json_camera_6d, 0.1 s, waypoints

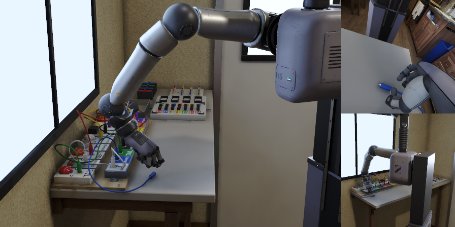R -58 144 1326, 8 82 57, 81 28 -51, 10, tips 15 23 90, 14 56 91, 5 36 62, -8 33 55. Base. Camera 543, 0 -96 -28
{"arm": {"position": [-0.058, 0.144, 1.326], "rotation": [0.578, -0.505, 0.641, 0.812, 0.283, -0.510], "gripper": 0.010, "thumb": [0.015, 0.023, 0.090], "index": [0.014, 0.056, 0.091], "middle": [0.005, 0.036, 0.062], "ring": [-0.008, 0.033, 0.055]}, "base": [0.000, 0.000, 0.000]}

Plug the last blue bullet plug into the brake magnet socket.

{"arm": {"position": [-0.053, 0.143, 1.327], "rotation": [0.291, -0.720, 0.630, 0.940, 0.095, -0.326], "gripper": 0.010, "thumb": [0.015, 0.023, 0.091], "index": [0.015, 0.056, 0.091], "middle": [0.006, 0.036, 0.062], "ring": [-0.008, 0.034, 0.056]}, "base": [0.000, 0.000, 0.000]}
